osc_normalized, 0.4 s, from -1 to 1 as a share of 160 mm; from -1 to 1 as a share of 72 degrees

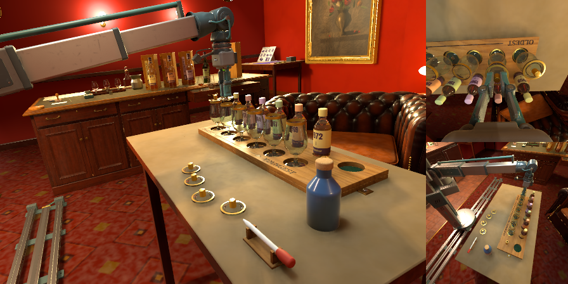R 638 -642 169, 0 0 -100, 80 59 0, 13. Base. Camera -310 -791 309, 93 21 -31, 19 -98 -9

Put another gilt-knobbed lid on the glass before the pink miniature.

[0.001, 0.000, -0.068, 0.000, 0.000, 0.000, 1.00, 0.000, 0.000, 0.000]
